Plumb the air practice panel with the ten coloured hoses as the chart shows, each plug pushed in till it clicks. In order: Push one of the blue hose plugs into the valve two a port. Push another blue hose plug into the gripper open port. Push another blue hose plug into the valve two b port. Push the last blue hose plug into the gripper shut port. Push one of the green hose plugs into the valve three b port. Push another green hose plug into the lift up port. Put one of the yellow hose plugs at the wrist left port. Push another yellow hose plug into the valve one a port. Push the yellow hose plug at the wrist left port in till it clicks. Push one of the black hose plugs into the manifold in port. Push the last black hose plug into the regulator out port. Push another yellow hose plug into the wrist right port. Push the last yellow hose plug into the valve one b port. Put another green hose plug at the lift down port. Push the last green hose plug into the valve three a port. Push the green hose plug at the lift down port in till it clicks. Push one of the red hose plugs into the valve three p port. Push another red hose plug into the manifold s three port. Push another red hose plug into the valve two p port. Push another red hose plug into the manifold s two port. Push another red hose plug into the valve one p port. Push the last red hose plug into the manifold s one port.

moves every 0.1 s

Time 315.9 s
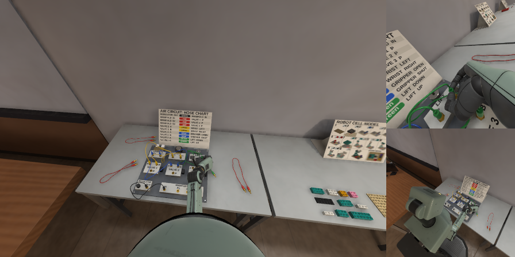C544 R518710389472560575595509529000t521543627i524569631m508553579r486549571e503671249 E503544

hold
Rm500501497r500501497
R500503499
R500506499
R500509499r500502499
R500511498
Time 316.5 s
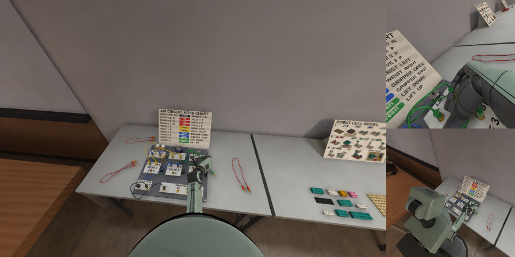C544 R518711390472559575595509529000t522543627i524569631m508554576r486551568e503671250 E503544

R500512498
R500513499
R500514498
R500513498
hold
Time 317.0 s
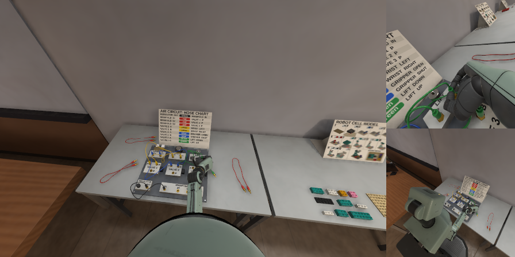C544 R518711390472559576595508529000t523542626i524569630m508554576r486552567e503671250 E503544

hold
hold
hold
R500507498t501516493i503484490m500500501r500499501
R500503498t500508497i501492495m500499506r500498505
R499502498t499498501i499502499m500498509r500499506
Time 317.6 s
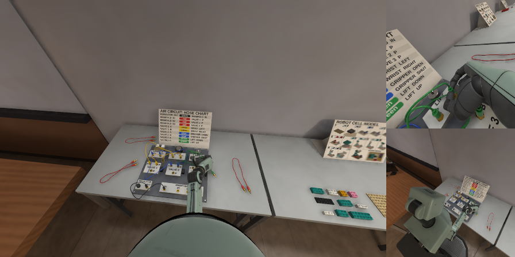C544 R518711389472560575595509529000t523543627i527569630m508553577r487551569e503671249 E503544

R500502499t499495502i498506500m500500508r500497509
R501501499t500494502i499506500m500500508r500498508
R500497500t500495502i499505501m500500506r500499507
Ri499502500m500500504r500500505
R500499500t500499500r500500502
